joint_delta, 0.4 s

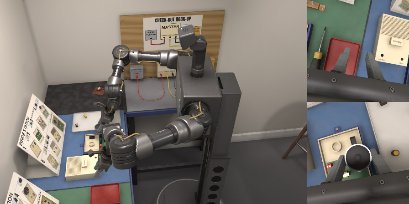R joints 92 13 -116 100 -60 -31 -9, 587 -100 94, 49 3 -87, 6 -100 0, 55. L joints 103 39 -119 120 -64 -29 -6, 547 283 154, 47 6 -88, 13 -99 0, 36. Torso joints 828. Base. Camera 276 1252 1382, -1 -78 -63, -100 1 0

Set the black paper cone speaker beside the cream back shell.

R462385500306531551448490 L499498500500500498502500 T501
